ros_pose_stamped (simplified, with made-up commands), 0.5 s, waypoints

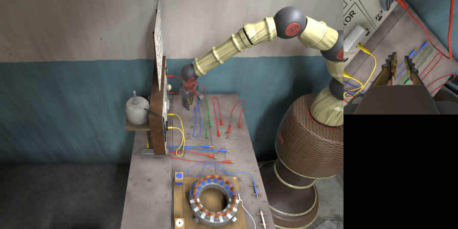R 712 -124 102, -1 -28 -96, -72 -67 20, 23. Base. Camera 764 782 984, 3 -68 -73, -100 -1 -3
pose: {position: {x: 0.7119, y: -0.1242, z: 0.1015}, orientation: {x: 0.912, y: -0.385, z: 0.051, w: 0.130}}
gripper: {position: 0.0226}
base: {forward: 0.0000, left: 0.0000, turn_left: 0.000}

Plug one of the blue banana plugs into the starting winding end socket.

pose: {position: {x: 0.6715, y: -0.1669, z: 0.0716}, orientation: {x: 0.729, y: -0.677, z: 0.068, w: 0.070}}
base: {forward: 0.0001, left: 0.0000, turn_left: 0.000}
